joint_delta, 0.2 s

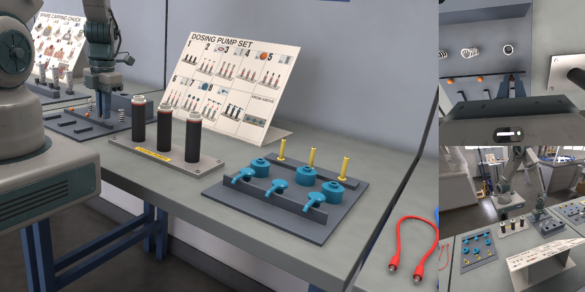R joints -19 31 10 123 -11 26 38, 429 192 38, 0 1 -100, -1 -100 -1, 10. Torso joints 562. Base. Camera -199 -610 339, 78 51 -36, 57 -82 8

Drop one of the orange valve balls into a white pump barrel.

R545434522511521555457497 B500500500
